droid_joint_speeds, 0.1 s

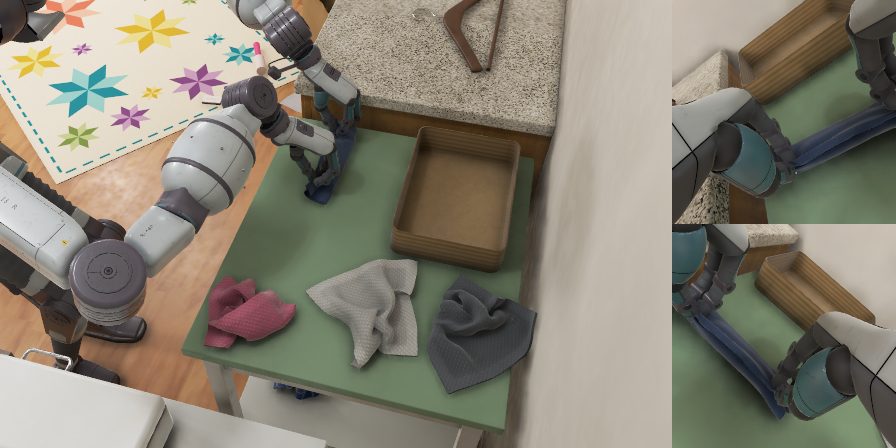R joints 96 20 -78 105 -146 85 -111, 714 129 53, 0 1 -100, 98 20 0, 0, tips 21 54 151, 31 69 154, 6 67 152. L joints 95 65 -76 115 48 -62 55, 724 297 51, 0 0 -100, -100 4 0, 0, tips 23 -51 151, 31 -69 154, 7 -64 152. Torso joints 400. Camera 1004 -855 1079, -16 63 -76, 97 23 -1

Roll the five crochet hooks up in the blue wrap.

[-0.01, -0.01, -0.01, 0.00, -0.01, 0.01, 0.01, 1.00, 0.000, 0.000, 0.000, 0.000, 0.000, 0.000, 0.000, 0.000, 0.000, -0.02, 0.01, 0.00, 0.02, -0.02, 0.01, 0.02, 1.00, 0.000, 0.000, 0.000, 0.000, 0.000, 0.000, 0.000, 0.000, 0.000, 0.000]
